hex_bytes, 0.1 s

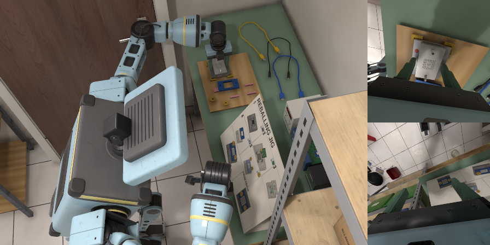R 4 1265 482, 0 100 0, -2 0 100, 110. L 34 1463 1212, 1 100 0, 98 0 18, 64. Base. Camera 2363, -7 85 53, 100 9 0

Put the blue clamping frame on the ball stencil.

8008008008008008000007F27FF7CD7FD8007D55BB800800800
